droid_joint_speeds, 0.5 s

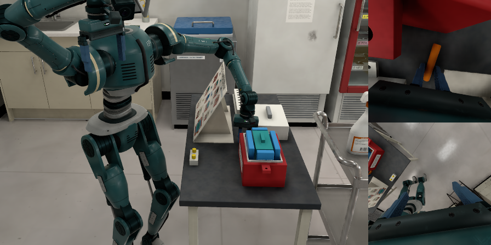R joints -6 133 37 92 -44 109 -153, 345 -335 571, 0 0 -100, 0 -100 0, 110. L joints 68 64 -104 92 -94 54 -30, 408 355 17, -2 -13 -99, -85 -52 8, 24. Torso joints 457. Base. Camera 1134 -951 880, -57 68 -46, 78 63 -2

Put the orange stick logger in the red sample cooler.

[0.00, 0.00, 0.00, 0.00, 0.00, 0.00, 0.00, 0.00, 0.00, 0.00, 0.00, 0.00, 0.00, 0.00, 0.00, 0.90, 0.000, 0.000, 0.000, 0.000]
